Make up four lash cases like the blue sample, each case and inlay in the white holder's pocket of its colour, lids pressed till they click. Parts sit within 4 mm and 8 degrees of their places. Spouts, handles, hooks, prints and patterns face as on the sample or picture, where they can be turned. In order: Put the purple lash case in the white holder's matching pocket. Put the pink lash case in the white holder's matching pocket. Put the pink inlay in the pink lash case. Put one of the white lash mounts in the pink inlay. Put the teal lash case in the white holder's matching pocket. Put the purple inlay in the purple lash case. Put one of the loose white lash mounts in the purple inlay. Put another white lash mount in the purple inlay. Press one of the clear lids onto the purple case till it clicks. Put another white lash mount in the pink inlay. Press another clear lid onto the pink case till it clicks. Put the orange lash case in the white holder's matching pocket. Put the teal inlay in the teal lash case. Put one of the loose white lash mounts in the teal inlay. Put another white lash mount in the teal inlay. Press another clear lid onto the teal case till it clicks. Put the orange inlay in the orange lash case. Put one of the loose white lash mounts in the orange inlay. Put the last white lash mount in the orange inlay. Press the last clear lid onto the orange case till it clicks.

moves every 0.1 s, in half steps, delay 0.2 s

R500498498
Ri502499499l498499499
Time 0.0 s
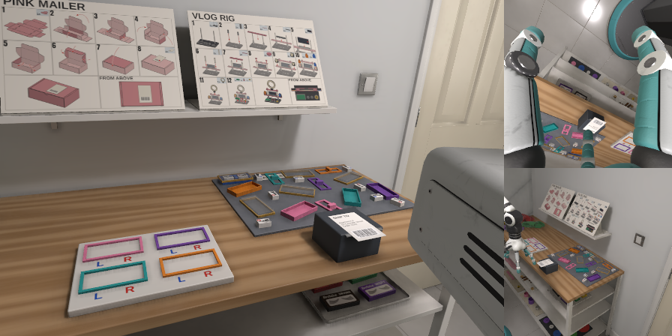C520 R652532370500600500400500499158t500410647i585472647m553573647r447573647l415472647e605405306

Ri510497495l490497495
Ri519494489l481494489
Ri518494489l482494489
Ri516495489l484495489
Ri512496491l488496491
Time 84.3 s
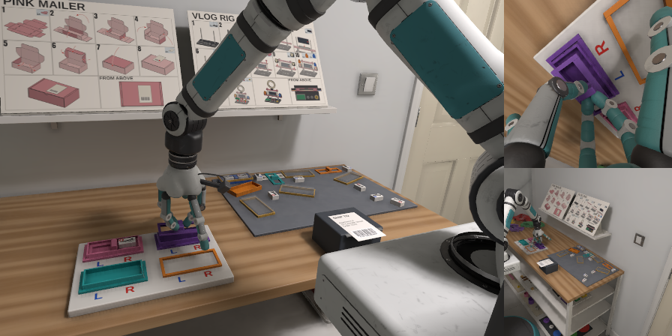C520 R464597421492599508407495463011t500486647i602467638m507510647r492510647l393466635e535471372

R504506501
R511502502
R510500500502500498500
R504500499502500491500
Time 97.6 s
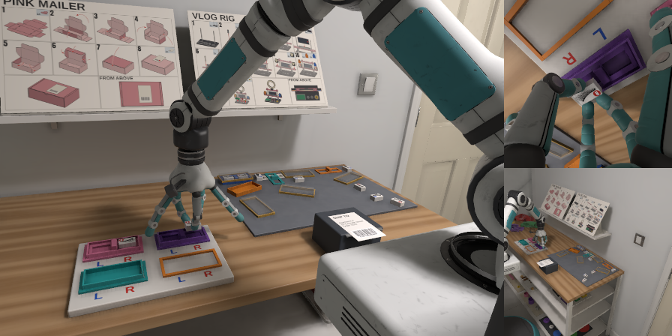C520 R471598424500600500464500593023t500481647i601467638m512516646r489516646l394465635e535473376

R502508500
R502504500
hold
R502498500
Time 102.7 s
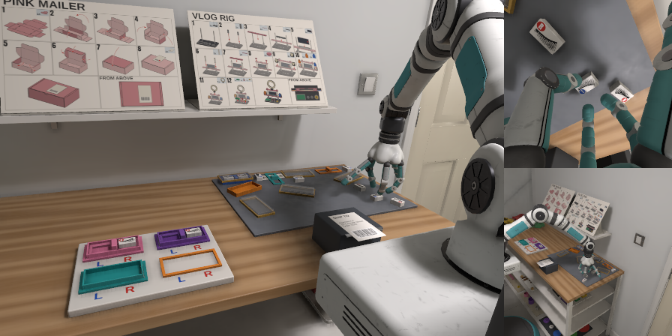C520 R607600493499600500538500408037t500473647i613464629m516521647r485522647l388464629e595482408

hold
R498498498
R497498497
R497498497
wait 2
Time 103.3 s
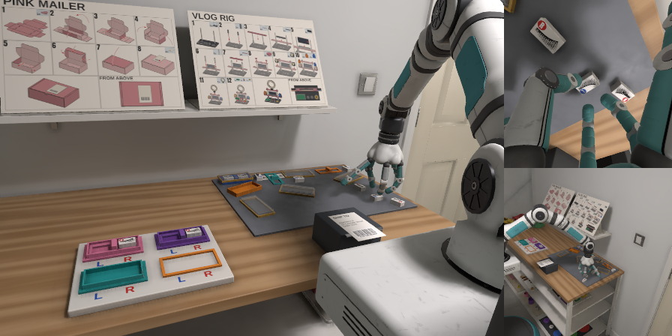C520 R607600493500600500538500408037t500473647i613464629m516521647r485522647l388464629e595482408

hold
R500510498500502500500
R498522498
R498526498
R498518498
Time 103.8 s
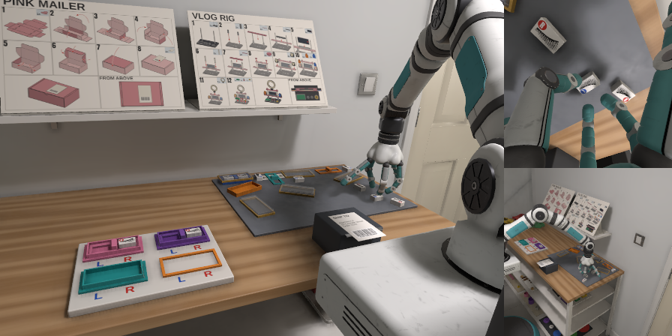C520 R607601493500600500538500407037t500473647i613464629m516521647r485522647l388464629e595482409

R499512496
R500506498
hold
hold
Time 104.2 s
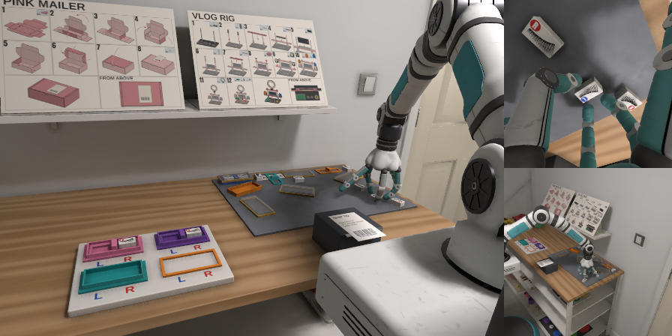C520 R606606493500600500537500407037t500473647i613464629m516521647r485522647l388464629e595484410

R502498498
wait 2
R500498498
Rt500504500m498497500r502497500
Rt500508500m496494500r504494500
Rt500510500m494492500r506492500
Rt500506500m493491500r506491500
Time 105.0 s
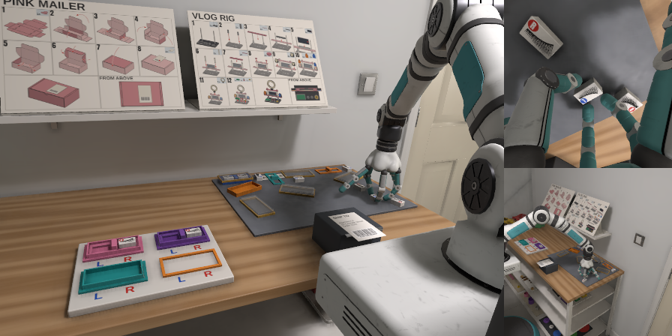C520 R606606493500600500537500407036t500474647i613464629m515521647r485521647l388464629e595485410

Rt500504500m496495500r503495500
Rt500504498i499500501m499498498r501498498l501500501
Rt500505497i495501504l505501504
Ri494502505l506502505
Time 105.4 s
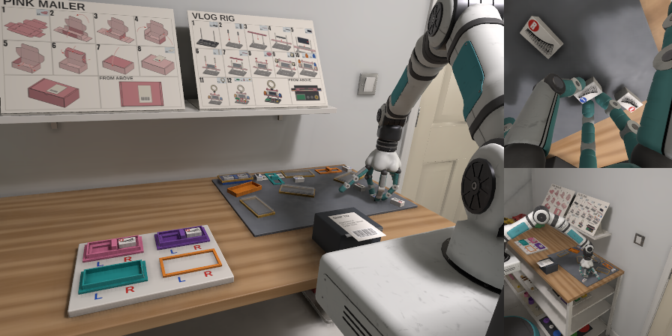C520 R606606493500600500538500407021t500480648i613464629m510515648r490515648l388464629e595485410

Ri494502505m500497498r500497498l506502505
Ri495502504l506502505
Ri495501504
R500488498
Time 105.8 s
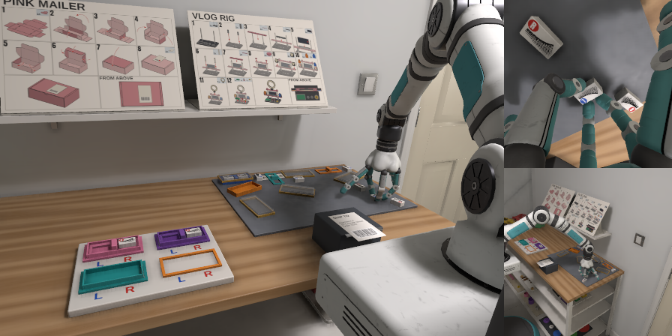C520 R606606493500600500538500407022t500481647i607465634m511516647r489516647l393465634e595485410

R500472498
R495448495500498500500
R486426491500492500500
R460424478500476500500
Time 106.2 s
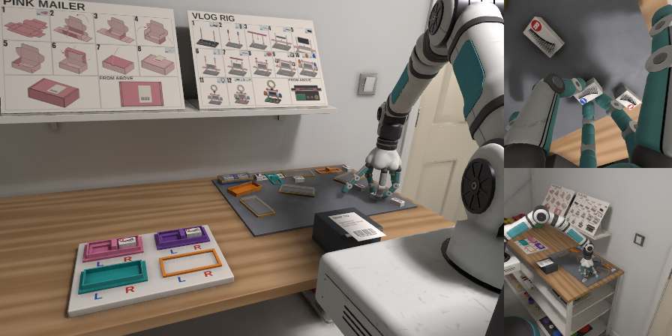C520 R606604493500600500538500407022t500481647i603466637m511516646r489516646l397467637e595483410

R424442459500454500500
R398466446500440498500i499501501m501497499r499498500
R387484442500434498500
R387496441498432500500
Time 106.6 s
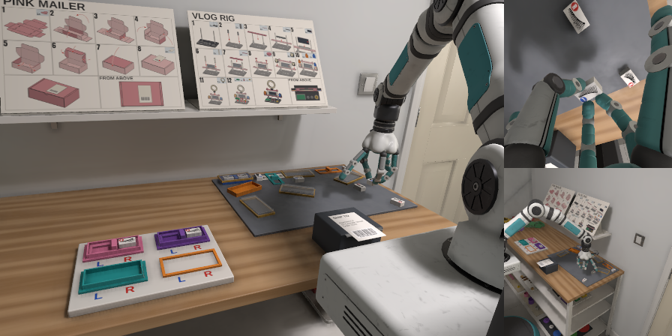C520 R598590489500600500554501416022t500481647i603466638m511516646r489516646l397467638e591474402

R387498442498430502500
R389498442498430502500
R389498442500432500500
R387500441500432500500
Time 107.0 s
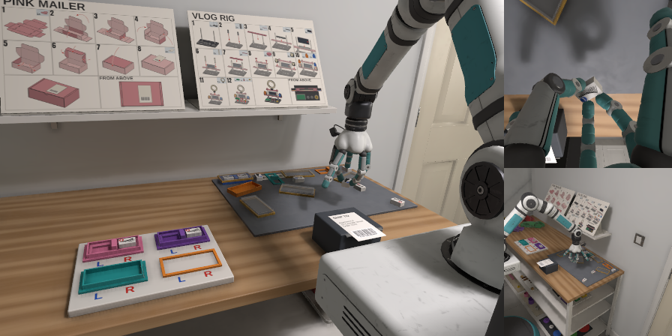C520 R573588477500600500588500453022t500481647i602467638m511515646r489516647l397467638e581467394

R387498442500432502500
R389498442498432502500
R389498442498432500500
R389498442498432500500
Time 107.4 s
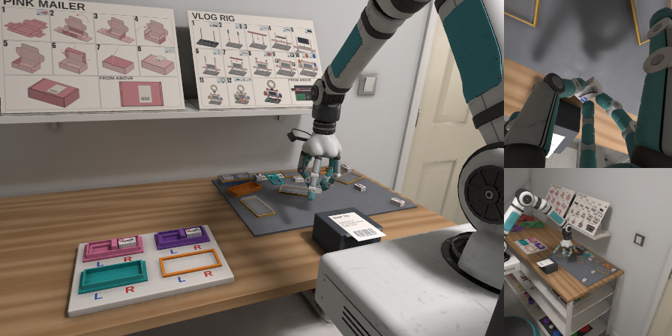C520 R548588465501600501600499503022t500481647i602467638m511515646r489516647l397467638e571463387

R389498442498432502500
R389498442500432502500
R389498442500432502500
R389498442498432502500
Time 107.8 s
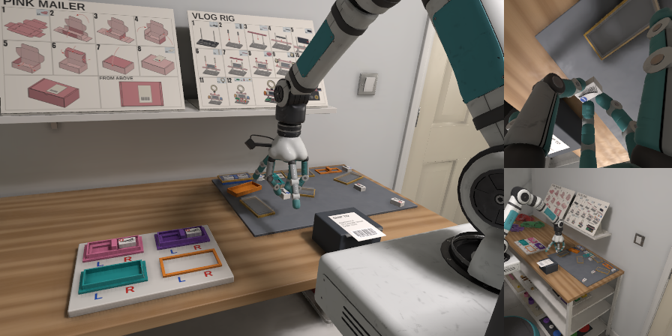C520 R524588452501600500586499551022t500481647i602467638m511515646r489516647l397467638e562462382

R390498444498432500500
R390498444500432500500
R390498444500432502500
R391500442498432502500
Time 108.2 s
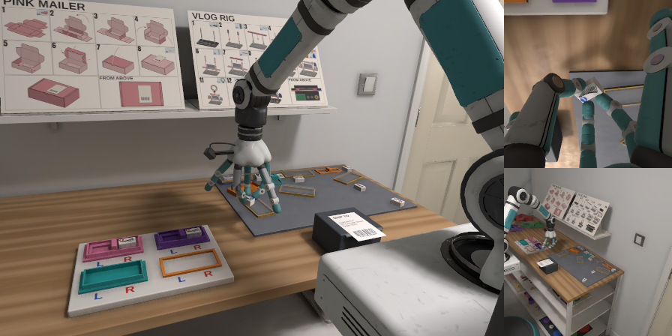C520 R499588440501600500549499587022t500481647i602467638m511515646r489516647l397467638e552464378

R389498442498430502500
R392506446498432502500
R399518448500438502500
R424532459500452500500
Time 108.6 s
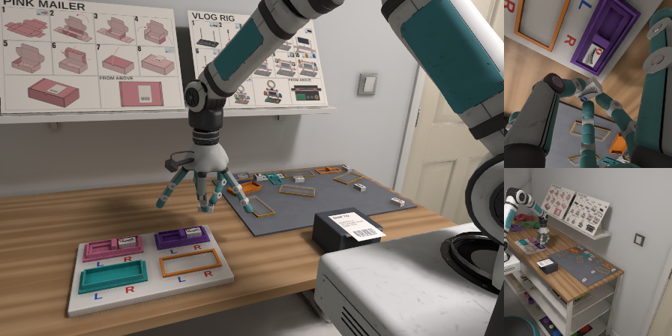C520 R475588428500600500499500600022t500481647i602467638m511515646r489516647l397467638e541468375

R460544476500474500500
R488538490498490502500
R500516498
R504500499500500502500
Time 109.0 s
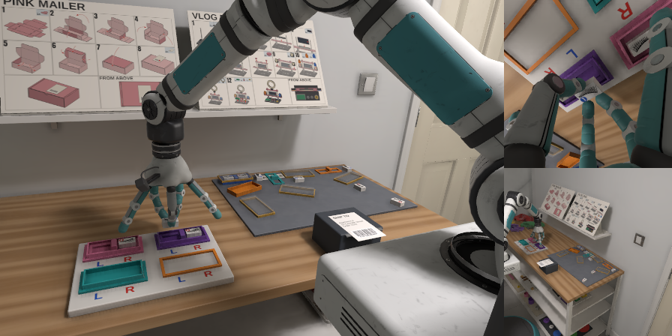C520 R458595420501600500465500594022t500481647i602467638m511515646r489516647l397467638e530476374

R504498499
hold
hold
hold
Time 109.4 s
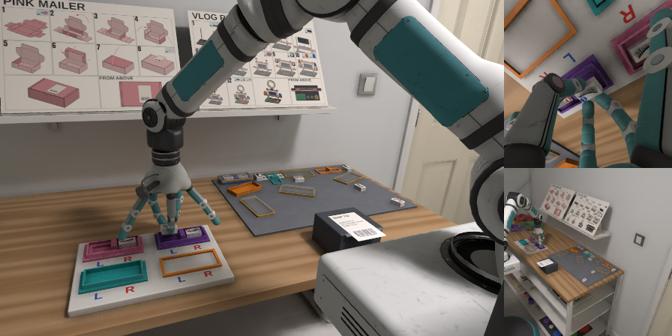C520 R458597419500600500464500593022t500481647i602467638m511515646r489516647l397467638e529477374

R506498499
Rt500505498m501498500r499497499
hold
R502496500
hold
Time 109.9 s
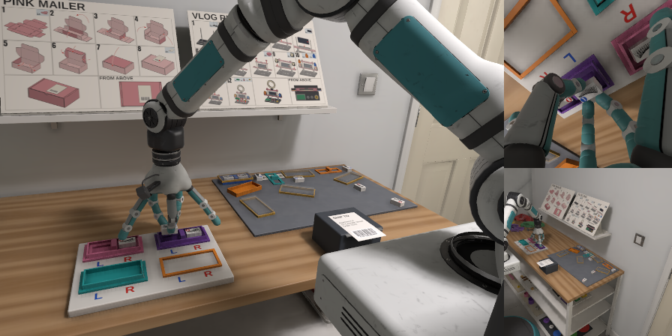C520 R458598420500600500464500593022t500481647i602467638m511516647r489516647l397467638e530477374

R502498500
R506500501
R508504500500502500500
R506508499
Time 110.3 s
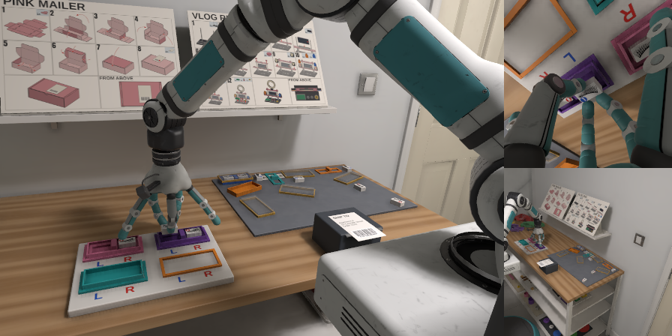C520 R458598420500600500464500593022t500482647i602467638m512516647r489516647l397467638e530477374

R504512499
R502512500
R502508500
Rm497498498r503498499
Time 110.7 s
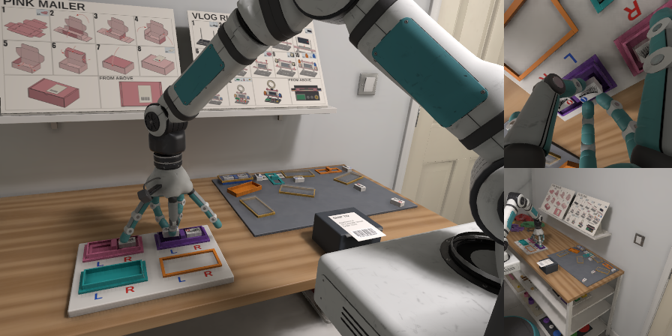C520 R459600420500600500465500594022t500482647i602467638m512516647r488515647l397467638e529478375

R502500498
Rt500500502i511496491m497499501r502500501l490497491
Rt500501501m498498501r502498501
R504498499t500501501i509497492m498497501
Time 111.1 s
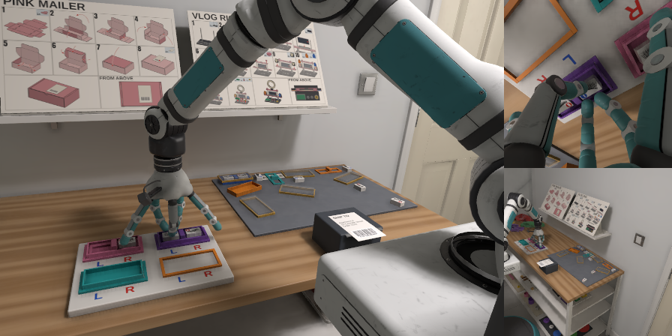C520 R459601420500600500465500594015t500486645i602467638m510513645r490513645l397467637e529479375

Rt500502499i503499497m499498499r501498499l497499498
R502498500t500503498i498501501m498498498r502498498l502500502
Rl504501503
Rt500502499m500499499r500499499l503501502
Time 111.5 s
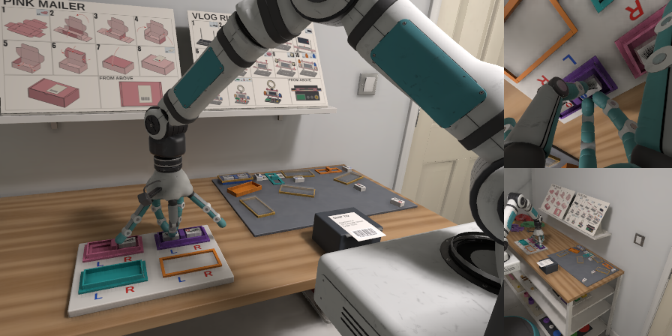C520 R459601420500600500465500594012t500487646i610464632m509512647r491512646l387463629e529479375

R502500498t500496500i502499498m503503500r497503500l499500499
Rt500491501m505506501r495506501l497499497
Rt500490501i503499497m505507501r495507501l497499498
Rt500491501i504499496l498499498
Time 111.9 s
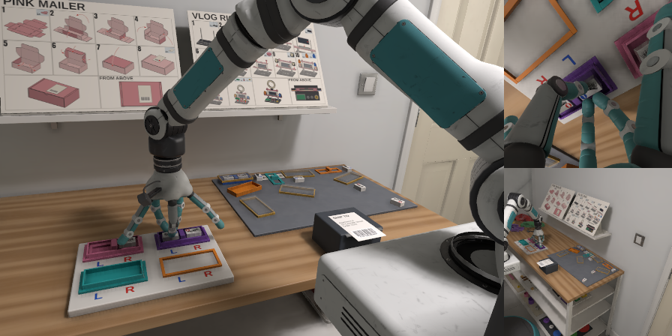C520 R458601420500600500465500594015t500486646i606466636m509513646r491513646l390464631e528479375

Rt500497500
Rm501501500r499501500
hold
Rl499500500
R504484499t500496500m503503500r497503500
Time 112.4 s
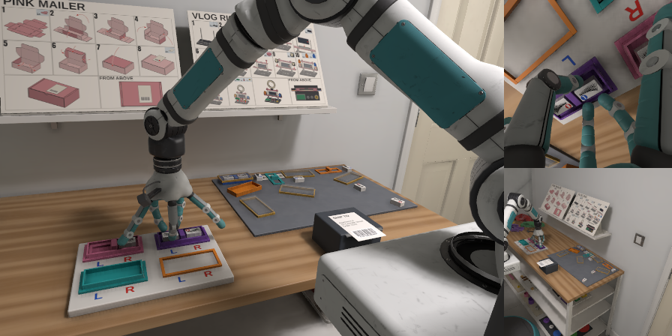C520 R458602420500600500465500594031t500476647i605466636m513519647r487519647l388463629e528479375

R504468499t500493500m505506500r495506500
R517460515500512500500t500490500m506508500r494508500
R540462534500530500500t500489500m507509500r493509500
R564472558500546500500t500489500m507510500r493510500
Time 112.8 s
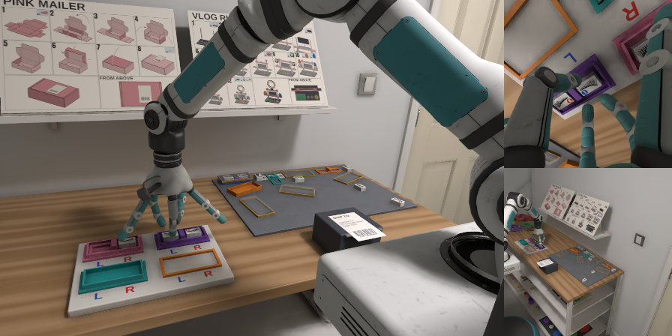C520 R459597420500600500465500594041t500471647i605466636m516523647r483523646l387463629e530477375

R577486573500560500500t500489500m507510500r493510500
R585496582500566500500t500489500m507510500r493510500
R588498583500568500500t500491500m506508500r495508500
R588498583500568500500t500495500
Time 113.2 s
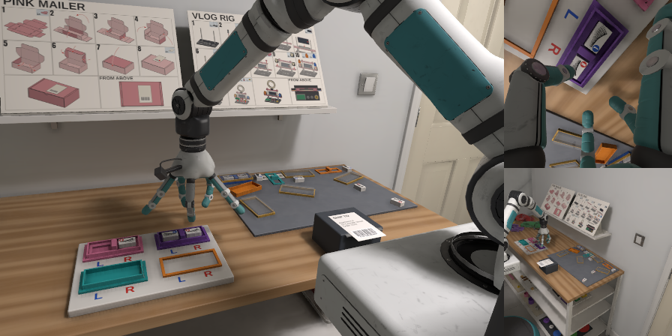C520 R472593433500600500502500600068t500457647i605466636m525534647r475534647l387463629e537473378

R587498581500566500500
R587498581502566500500r499501500
R587498581502568500500
R584504578500566500500
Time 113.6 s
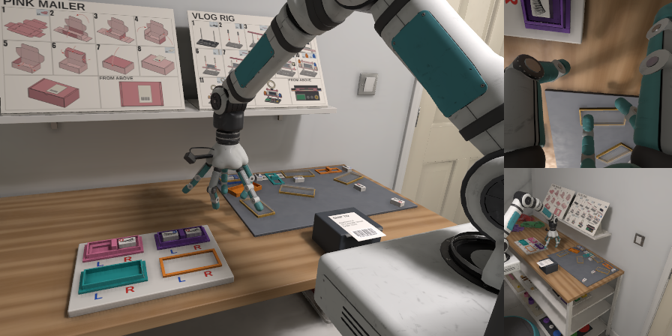C520 R491593451499600499550501586083t500451647i605466636m529540647r471540647l387463629e545473386

R580512575500560500500
R559524557502544498500
R535534531502526498500
R515526511502510500500
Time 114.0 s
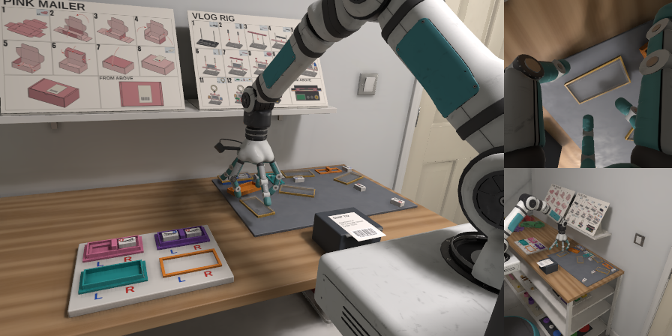C520 R508595468499600499584501554083t500451647i605466636m529540647r471540647l387463629e552475394

R506510501
hold
R502498498500500500500
R502498500
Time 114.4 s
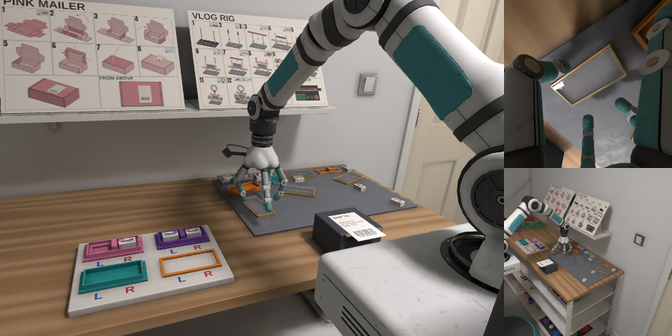C520 R511600471500600500588500548083t500451647i605466636m529540647r471540647l387463629e552479398

Rt500501500i507497493m499499500r500499500
R502510500t500504500m497497500r502497500
R500528498t500508500m495494500r504494500
R498532498t500510500m494492500r506492500
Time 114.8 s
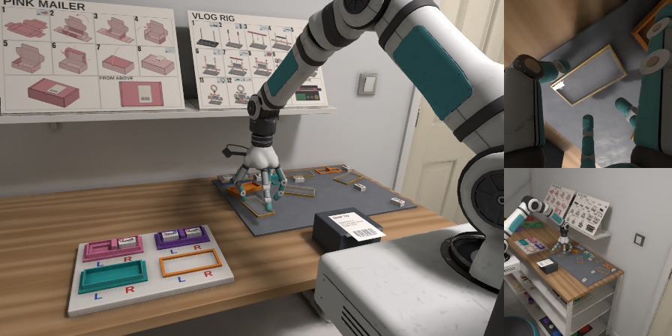C520 R511600471500600500588500548082t500451647i606465635m529540647r471540647l387463629e552479398

R500522498t500511500m494491500r507491500
R502508500t500511500m493490500r507490500
R504502499t500511500m493490500r507490500
Rt500501500m499499500r502497500
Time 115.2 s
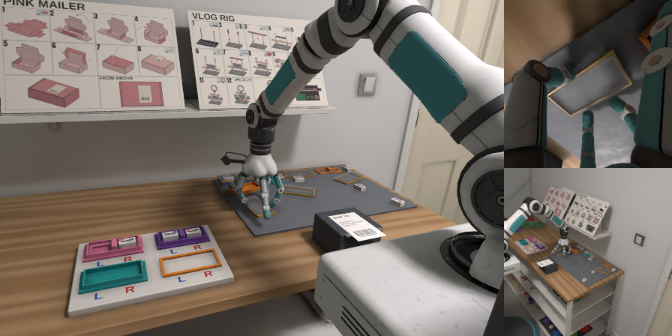C520 R510606471500600500588500548060t500463647i608465634m522531647r478531647l387463629e551482400

Rt500504497i503499497m499498498r501499498l502501502
Rt500504497i501500499l504501503
Rm500498499r500499499l505501504
Ri500501500r500498499l505501504
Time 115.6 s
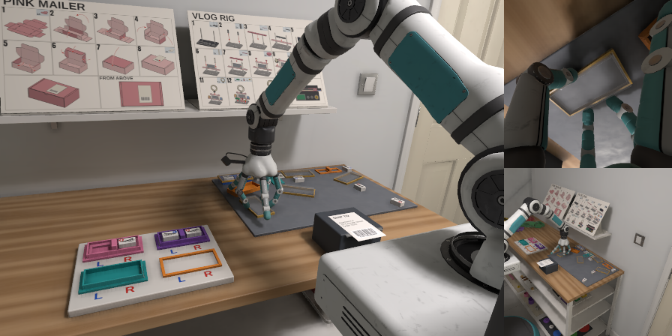C520 R510606471500600500588500548055t500465647i608465634m521529647r479529647l388464630e551482400

R502486498l506502505
R502468498
R491448486500490500500
R475436469500476500500
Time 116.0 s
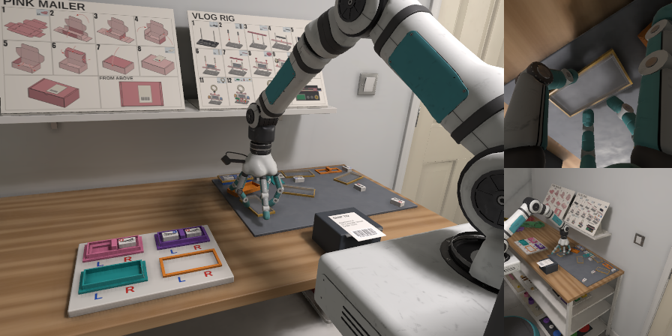C520 R510605471500600500588500548055t500465646i604467637m521529647r479530646l395465635e551481400

R449446444500454500500
R425468420500432500500
R414488406500420500500
R412496404500418500500i503498498m499497499r501497500l501501501
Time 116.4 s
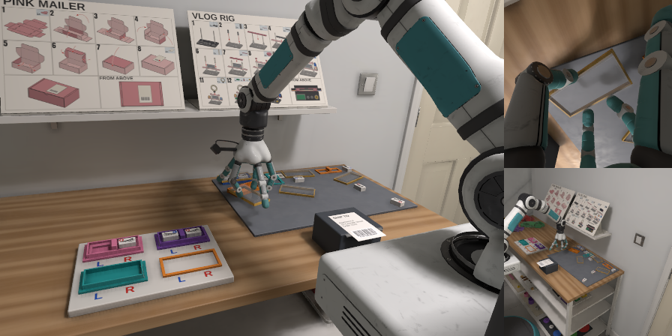C520 R502594462500600500573500568055t500465646i604467637m521529647r479530646l397466637e551475393

R414498404498418500500
R414498406498420500500
R415498408498422502500
R417500409498424502500t500503499i499500500r500497499
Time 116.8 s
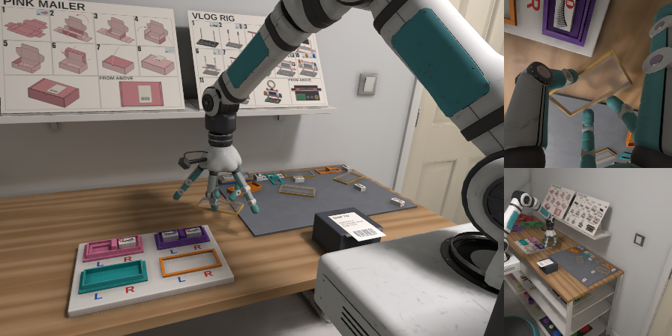C520 R483593442501600500521500598055t500465646i605466636m521529647r479529647l397467638e543472383

R435508426500436502500
R456516448500456500500i498501502l500499499
R478514472498478500500i497501502
R494504491498492500500l501500500
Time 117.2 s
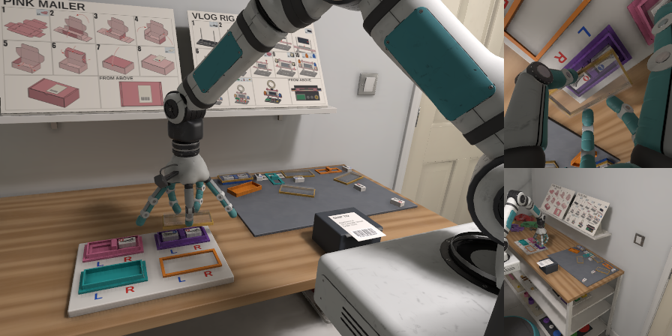C520 R466595424500600501470499595055t500465646i605466636m521529647r479529647l398467638e535473376

Ri500501500
R502496500500500502500i499501500
hold
hold
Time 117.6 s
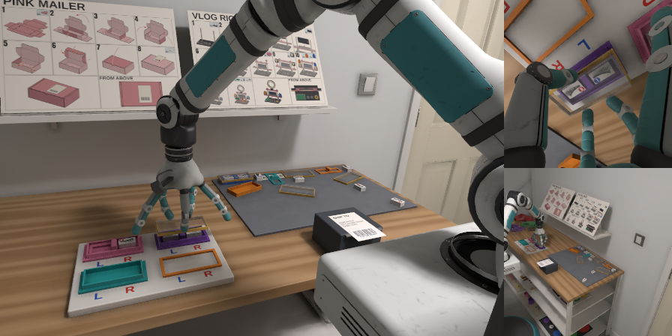C520 R464596422500600500464500593055t500465646i603467637m521529647r479529646l399467638e533474375

R504506499
R504516499
R504518499500498500500
R504516499
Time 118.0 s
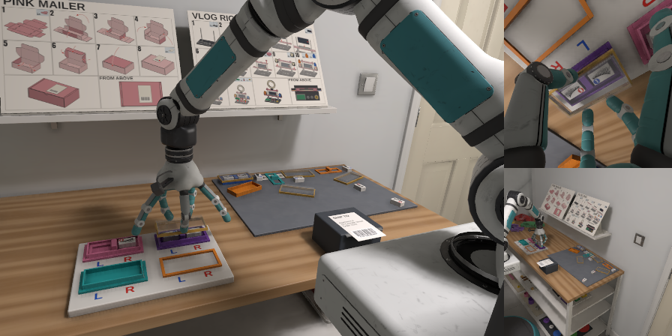C520 R464597422500600500464500593055t500465646i601467638m521529647r479529646l399467638e533474375

R504512499
R502508500
R502502500
hold
